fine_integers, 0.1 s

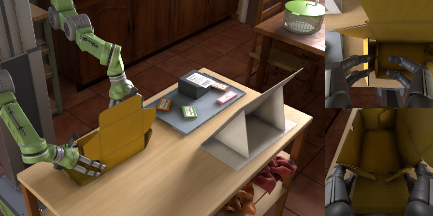R 561 -90 31, 3 76 -65, 100 -4 0, 126, tips 18 -77 145, 18 82 142, -18 71 147, -18 -69 147. L 577 107 140, 27 8 -96, -5 -99 -10, 35, tips 18 26 131, 18 -25 131, -18 -28 130, -18 25 130. Base. Camera 1498 -717 1068, -55 60 -59, 73 69 3
56126,-8988,3111,-17458,-16721,-8083,12610,1794,-7726,14497,1842,8205,14197,-1842,7092,14677,-1842,-6920,14719,57659,10672,14007,-30223,987,-4090,3485,1829,2566,13078,1842,-2520,13069,-1842,-2843,13018,-1842,2530,13034,0,0,0

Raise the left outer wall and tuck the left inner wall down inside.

56090,-8995,3134,-17466,-16725,-8089,12610,1810,-7489,14630,1842,7906,14353,-1842,7053,14692,-1842,-6862,14687,58074,12759,16004,-31110,655,-4575,3958,1792,2775,13108,1842,-2788,13061,-1842,-2763,13018,-1842,2811,13026,1,-2,1
